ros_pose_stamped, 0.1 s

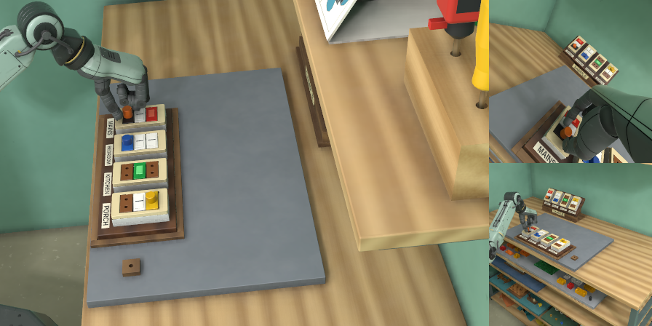R 512 100 85, 0 0 -100, 100 0 0, 9, tips 13 36 149, 29 75 150, 8 54 83, -14 50 75. Camera 460 -1171 1071, 16 72 -68, 96 -26 -5
pose: {position: {x: 0.5117, y: 0.1002, z: 0.0850}, orientation: {x: 0.708, y: 0.706, z: -0.001, w: 0.000}}
gripper: {position: 0.0094}
thumb: {thumb_x: 0.0128, thumb_y: 0.0359, thumb_z: 0.1489}
index: {index_x: 0.0290, index_y: 0.0745, index_z: 0.1501}
middle: {middle_x: 0.0081, middle_y: 0.0542, middle_z: 0.0833}
ring: {ring_x: -0.0136, ring_y: 0.0503, ring_z: 0.0748}

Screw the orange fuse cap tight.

pose: {position: {x: 0.5116, y: 0.1001, z: 0.0849}, orientation: {x: 0.708, y: 0.706, z: -0.001, w: 0.000}}
gripper: {position: 0.0000}
thumb: {thumb_x: 0.0058, thumb_y: 0.0445, thumb_z: 0.1484}
index: {index_x: 0.0354, index_y: 0.0663, index_z: 0.1496}
middle: {middle_x: 0.0081, middle_y: 0.0541, middle_z: 0.0829}
ring: {ring_x: -0.0135, ring_y: 0.0503, ring_z: 0.0749}
